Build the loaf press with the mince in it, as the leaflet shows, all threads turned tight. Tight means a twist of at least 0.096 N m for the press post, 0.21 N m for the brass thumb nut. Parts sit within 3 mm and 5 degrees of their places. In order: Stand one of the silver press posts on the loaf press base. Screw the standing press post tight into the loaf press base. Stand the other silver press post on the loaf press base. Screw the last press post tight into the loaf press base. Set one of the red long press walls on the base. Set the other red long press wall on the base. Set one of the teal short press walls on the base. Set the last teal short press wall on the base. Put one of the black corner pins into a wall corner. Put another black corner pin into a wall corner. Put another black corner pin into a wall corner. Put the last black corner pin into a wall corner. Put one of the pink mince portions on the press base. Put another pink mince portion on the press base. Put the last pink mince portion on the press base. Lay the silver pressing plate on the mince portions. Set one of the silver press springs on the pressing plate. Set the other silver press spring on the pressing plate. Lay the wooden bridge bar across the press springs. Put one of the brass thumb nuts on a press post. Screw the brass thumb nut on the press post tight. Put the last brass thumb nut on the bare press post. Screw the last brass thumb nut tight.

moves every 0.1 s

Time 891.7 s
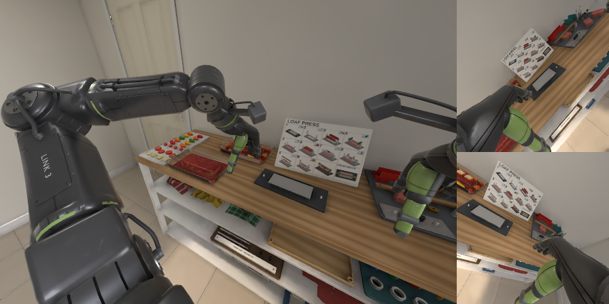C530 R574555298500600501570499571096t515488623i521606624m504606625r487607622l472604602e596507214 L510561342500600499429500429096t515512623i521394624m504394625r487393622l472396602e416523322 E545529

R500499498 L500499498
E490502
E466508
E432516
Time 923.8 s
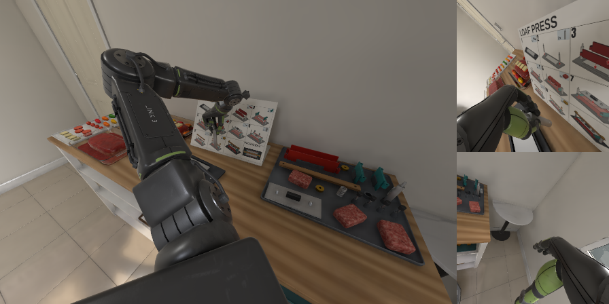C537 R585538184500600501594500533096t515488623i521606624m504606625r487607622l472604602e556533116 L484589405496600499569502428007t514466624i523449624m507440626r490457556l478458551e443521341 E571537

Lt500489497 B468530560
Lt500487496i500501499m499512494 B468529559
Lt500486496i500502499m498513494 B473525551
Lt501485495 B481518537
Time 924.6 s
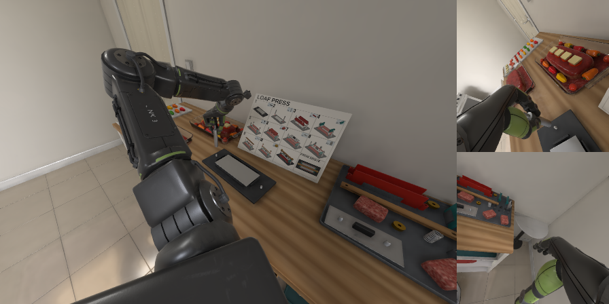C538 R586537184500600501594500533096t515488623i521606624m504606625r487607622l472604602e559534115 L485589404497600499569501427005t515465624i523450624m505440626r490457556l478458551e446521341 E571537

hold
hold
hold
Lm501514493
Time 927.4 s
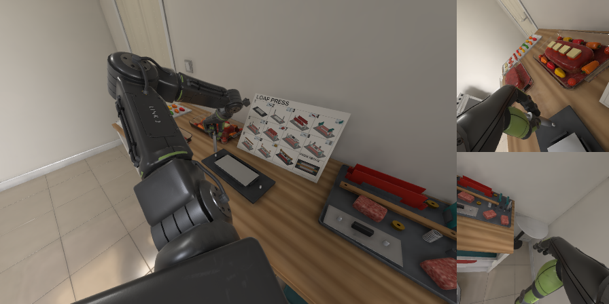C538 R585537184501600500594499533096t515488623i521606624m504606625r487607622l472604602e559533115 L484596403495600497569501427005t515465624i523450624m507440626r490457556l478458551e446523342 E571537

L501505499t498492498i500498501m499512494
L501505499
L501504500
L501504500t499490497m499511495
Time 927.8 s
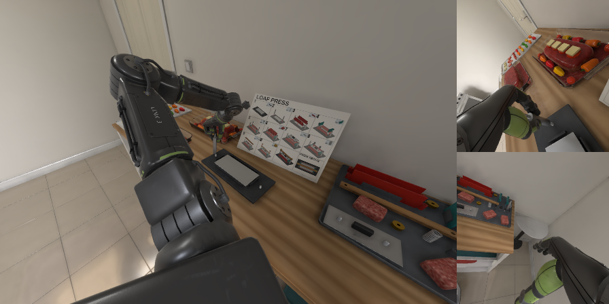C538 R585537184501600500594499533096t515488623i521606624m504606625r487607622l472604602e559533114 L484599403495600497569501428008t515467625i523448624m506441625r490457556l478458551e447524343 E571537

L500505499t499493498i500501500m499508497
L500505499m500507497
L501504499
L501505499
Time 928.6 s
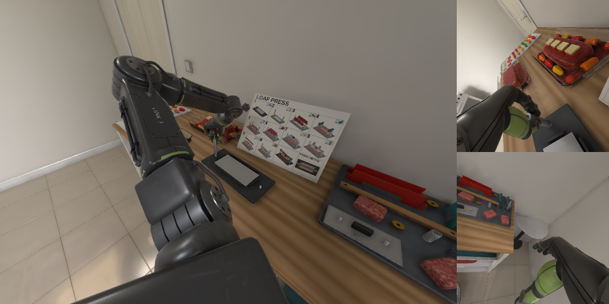C538 R585537184501600500594499533096t515488623i521606624m504606625r487607622l472604602e559533115 L484601403495600498569502428006t515466624i523451624m506441625r490457556l478458551e447524343 E571537

Lt499489497m500510496
hold
hold
Lt498492497i500499500m499509496r500499499
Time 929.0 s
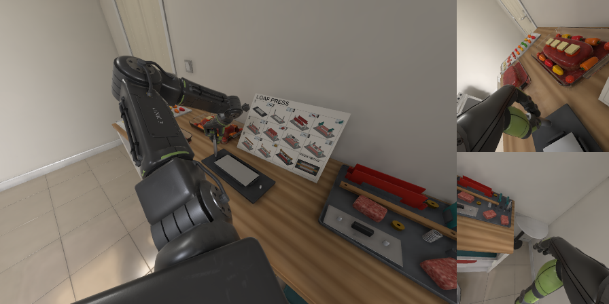C538 R585537184501600500594499533096t515488623i521606624m504606625r487607622l472604602e559533115 L484602403495600498569502428005t515466624i523451624m507440626r490457556l478458551e447525343 E571537

L500497499500501501500t499494499i500498501m499508497
L500496499
L501497500t499494498r500500501
L502498500
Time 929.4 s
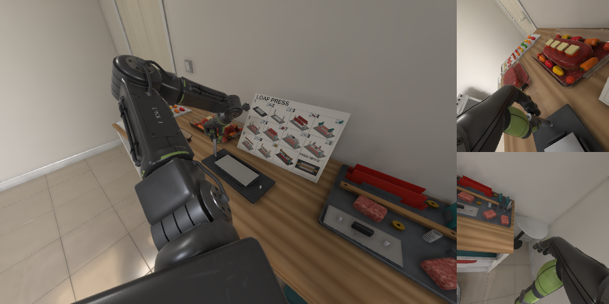C538 R585537184501600500594499533096t515488623i521606624m504606625r487607622l472604602e559533115 L484601403495600498568502427007t515467625i523449625m506441626r490457556l478458551e447524343 E571537

L502501500
L502503500
L501504500
L500504499
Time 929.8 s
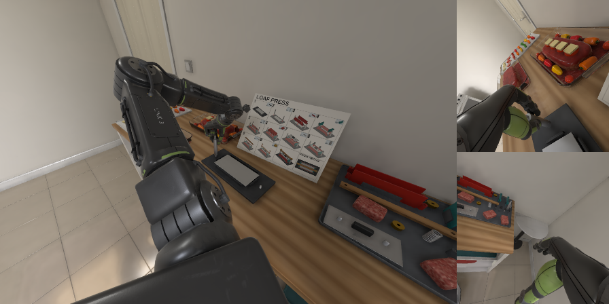C538 R585537184501600500594499533096t515488623i521606624m504606625r487607622l472604602e559533114 L484602404494600498568502427007t515467624i523449625m506441626r490457557l478458551e447525344 E571537

L500505499
L501505499
L501505499
L502505499t498491497i500501499
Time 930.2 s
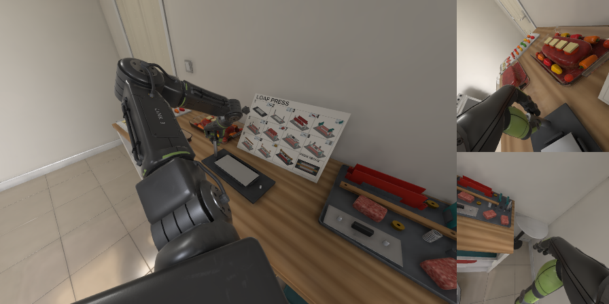C538 R585537184501600500594499533096t515488623i521606624m504606625r487607622l472604602e559533115 L484604404494600498568503427007t515467624i523449625m506441625r490457557l478458551e448526345 E571537

L501499500500500500500t499489497i500502499m500508496r500500499
L501498499t499488497i499502499m500509496
hold
hold
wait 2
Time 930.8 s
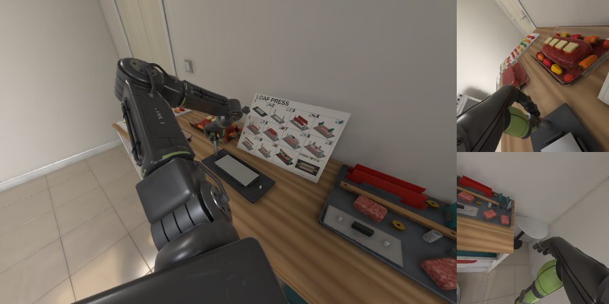C538 R585537184501600500594499533096t515488623i521606624m504606625r487607622l472604602e559533115 L484604404494600498568502427005t515466624i522451623m507440626r490457556l478458551e448525344 E571537

Lt499490497
L501495499t498494498i501498501m499508497
L501490499
L501485499i501499500
L501483499t498492497i500501499m500510495
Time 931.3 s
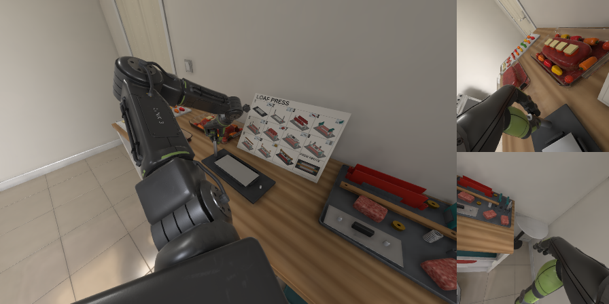C538 R585537184501600500594499533096t515488623i521606624m504606625r487607622l472604602e559533114 L485601403495600498568502427005t515465624i523449624m506440626r490457556l478458551e447524343 E571537

L500488498t499491497m500510495
Lt499492498m500508496
Lt499495499i500499501m499506497
hold
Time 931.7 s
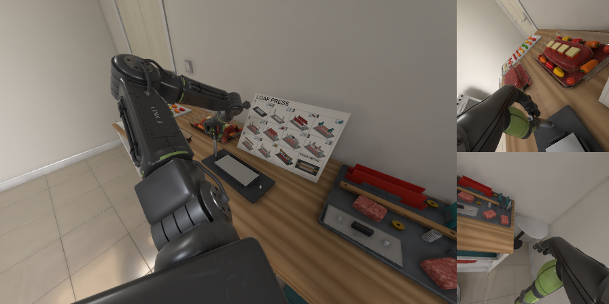C538 R585537184501600500594499533096t515488623i521606624m504606625r487607622l472604602e559533115 L484599404494600498568502427005t514466624i523450623m507442625r490457556l478458551e447524343 E571537

L501499500
Lt499493498m500507497
L501500499
L501502499
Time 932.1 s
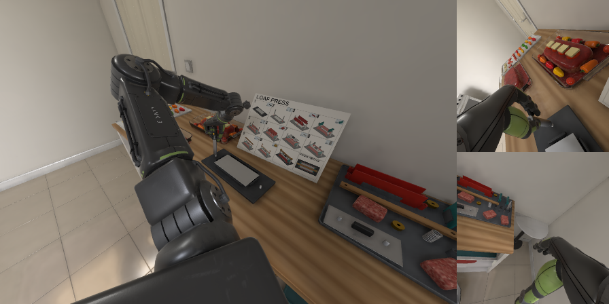C538 R585537184501600500594499533096t515488623i521606624m504606625r487607622l472604602e559533114 L485599404495600498568502427005t514466624i523449624m507442625r490457556l478458551e447524343 E571537

L501504500500500501500
L501505500501500501500
L502505500t502495499i500501500m500500501r500500501l500500501
L502505500501500501500t502497499
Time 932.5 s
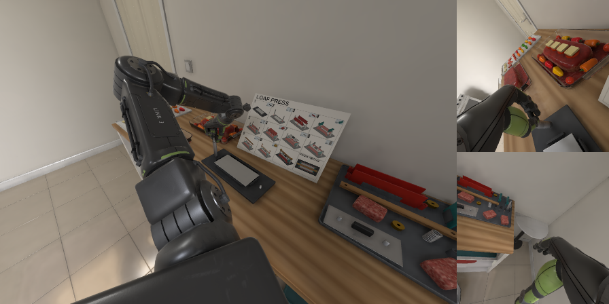C538 R585537184501600500594499533096t515488623i521606624m504606625r487607622l472604602e559533114 L485601404494600499568504427000t514460623i523449624m506448623r490457556l478458551e448525344 E571537

L501505500
L501505499i500502500m500501500
L501505499l501500500
L500505499t501498500
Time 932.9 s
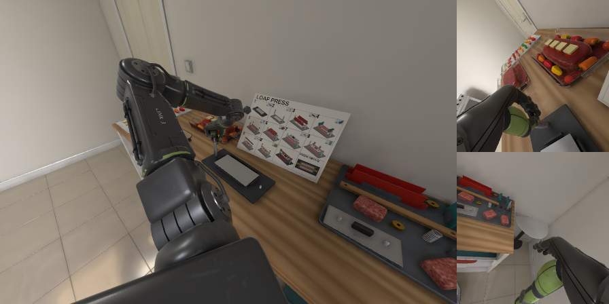C538 R585537184501600500594499533096t515488623i521606624m504606625r487607622l472604602e559533115 L485604404493600499568504427000t515459622i523450625m507447624r490457557l478458552e448526345 E571537

L500505500i499502499m499502500
L501505499
L501505499t501496499i499503499m500502499
L501499500t501494498m500503498
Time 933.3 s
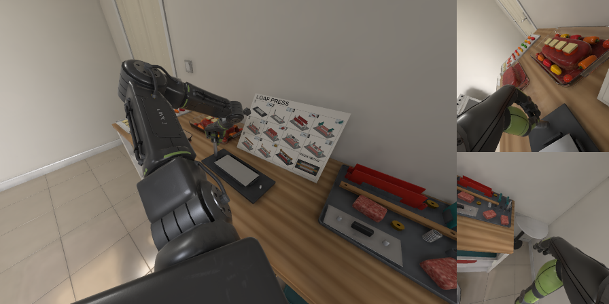C538 R585537184501600500594499533096t515488623i521606624m504606625r487607622l472604602e559533115 L485605404493600500568505427000t515459623i523450625m506448624r490457556l478458551e449527346 E571537

Lt501493497i499505498r500501500
L500499500r500500499
Lt501493498m500504499l500500499
hold
